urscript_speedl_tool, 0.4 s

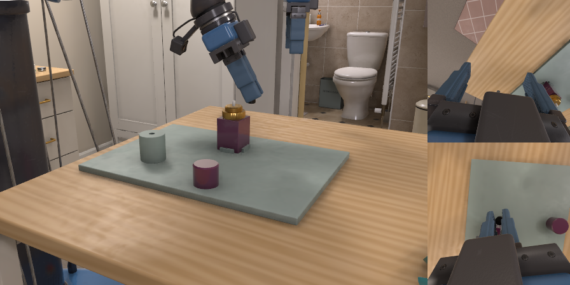R 65 159 742, 46 88 -11, -24 0 -97, 14. L 179 108 994, 0 100 0, -7 0 -100, 94. Camera 1089, 0 32 95, 100 1 0

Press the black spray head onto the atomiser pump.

speedl(in_tool([-0.069, -0.069, -0.044, 0.00, 0.00, 0.00]), a=5) # right
rq_move(255) # right
speedl(in_tool([0.000, 0.000, 0.000, 0.00, 0.00, 0.00]), a=5) # left
rq_move(0) # left
